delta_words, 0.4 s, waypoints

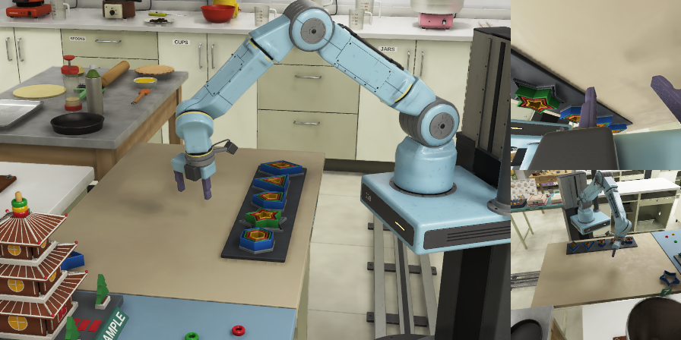R -115 657 1561, 10 98 15, -81 -1 58, 72. Base. Camera 1527, 0 36 93, 100 0 0

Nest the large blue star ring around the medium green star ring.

R left 45 near 29 tipaway 5 cw 35 tipright 6 B500500500
